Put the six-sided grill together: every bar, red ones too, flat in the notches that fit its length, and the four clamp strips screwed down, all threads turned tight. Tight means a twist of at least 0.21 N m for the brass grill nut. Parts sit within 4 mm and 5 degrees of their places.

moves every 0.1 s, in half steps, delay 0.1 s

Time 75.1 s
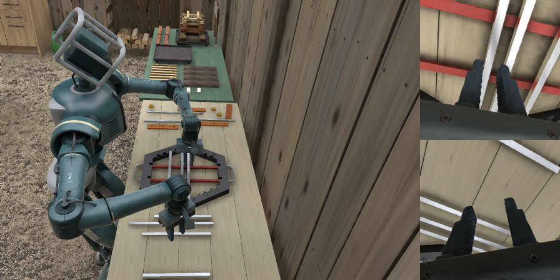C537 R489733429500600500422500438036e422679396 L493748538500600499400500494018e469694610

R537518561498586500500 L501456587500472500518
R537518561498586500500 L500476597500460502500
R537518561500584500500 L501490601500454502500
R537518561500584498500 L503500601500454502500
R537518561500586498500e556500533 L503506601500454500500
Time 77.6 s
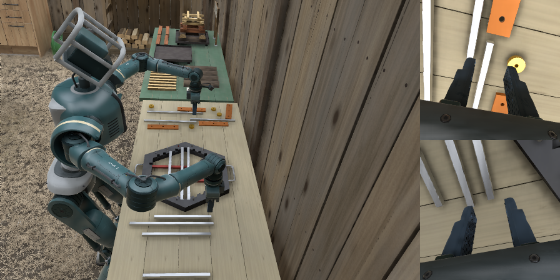C537 R516747474500600500493500600036e463681422 L494747643500600500506500400036e420686659

R424530495 L500498498500498500500
R416534494
R418534496 L500500500
R428530496500500500500e469506473
R457532497e483506487
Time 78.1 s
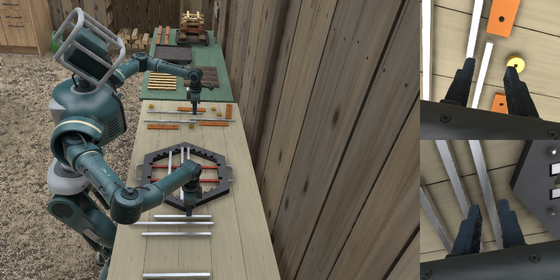C537 R495756473501600500493500600022e454684413 L494747643500600500507500400036e421686659

R486534498e498508498
R498528500
R502518500
hold
R500502500
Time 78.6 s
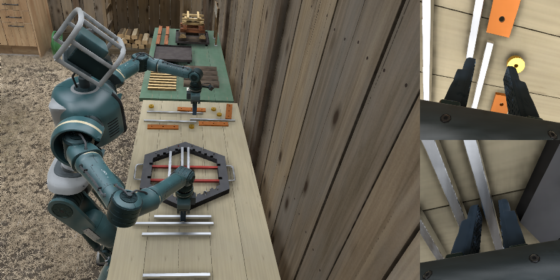C537 R492763472501600500493500600022e453686412 L494747643500600500507500400036e421686659

hold
hold
R500500500500500500478
hold
hold
hold
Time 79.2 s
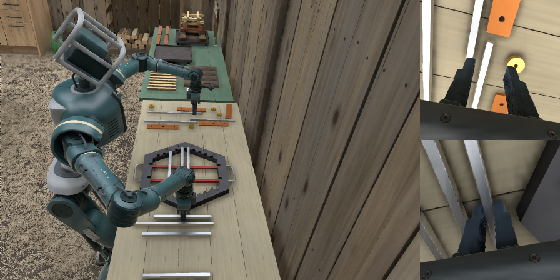C537 R492763473501600500493500600012e453686412 L494747643500600500507500400036e421686659

R500496500
R500480500
R500458500
R502434502 L500500500
R503418504500502500500
R506414511500512500500
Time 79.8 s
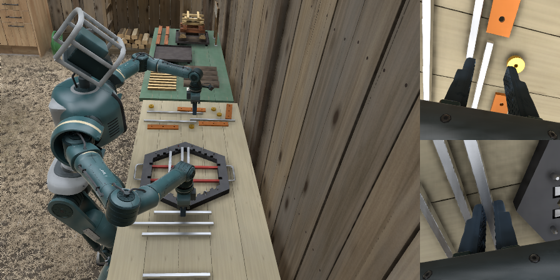C537 R492754473501600500493500600012e452683411 L494747643500600500507500400036e421686659

R510418523500524500500
R519434541500538500500
R528452558500548500500e549472548
R533470572500552500500
R535482575500552500500
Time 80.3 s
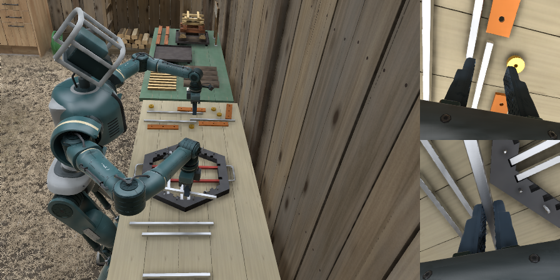C537 R496735481501600500521500598012e458676416 L494747643500600500507500400036e421686659

R536490577500552500500
R536496577500552500500
R536498577500552498500
R536498577500552498500
R536498579502552498500
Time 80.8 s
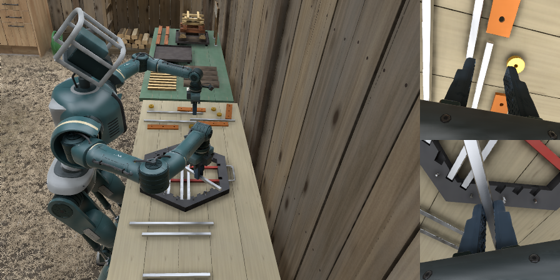C537 R505733503501600499566500575012e472674436 L494747643500600500507500400036e421686659

R536498579502552500500
R536500577500552500500
R535500575500550500500
R533498572500548498500
R532498566500544498500
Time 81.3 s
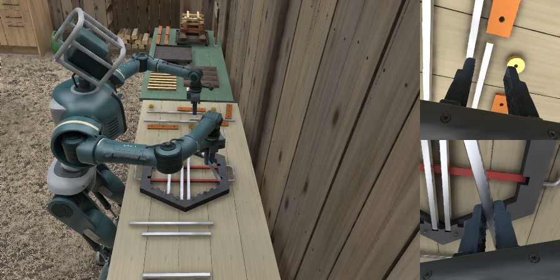C537 R515733524500600499594500535012e479674458 L494747643500600500507500400036e421686659

R525498552502534498500
R519498537502524500500
R509498519500514500500
hold
hold
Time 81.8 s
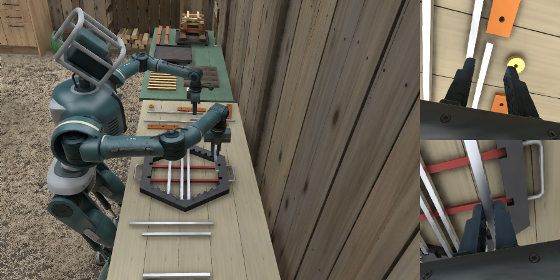C537 R521733537501600500600499506012e480675474 L494747643500600500507500400036e421686659

hold
hold
hold
L475508498500500500490
R500504500 L451518498
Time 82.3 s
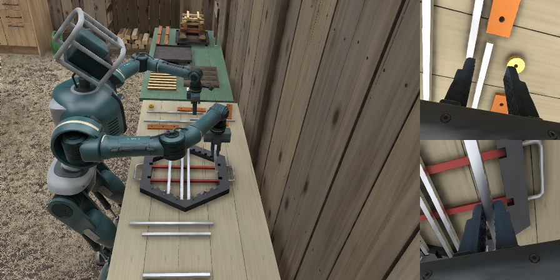C537 R521733537501600500600499506012e480675474 L494747643500600500507500400036e421686659

R500530500500498500500 L431524498
R500562500500496500500 L418528498
R500584500500500500500 L414530496500502502500
R500586500 L416530496
R500568500 L422528495
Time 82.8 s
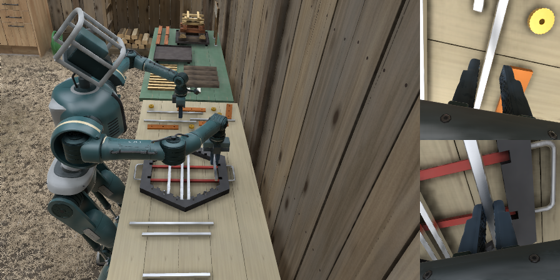C537 R521747537501600500600499507012e480681474 L473754642500600500506500400026e404684663

R500540500 L433526497
R500522500 L459528499
R500516500 L487532498
R500516502 L500528500
R500516502502500500500 L500518502
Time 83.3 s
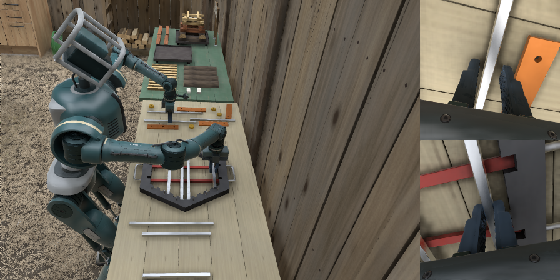C537 R521757537501600499600499507012e480688476 L461762641499600500506500400026e394681663

R500508500 L500508500
hold
hold
hold
R500500500498500500510 L502500500500500500474
R500500500498500500506
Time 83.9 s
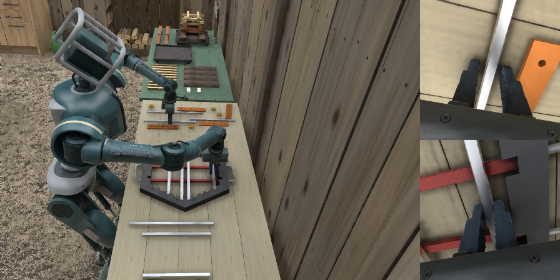C537 R521759537501600500600499507012e480689475 L461764641499600500506500400026e395681663

L500500500
hold
hold
hold
R500488500 L500486500
R500466500 L500462500
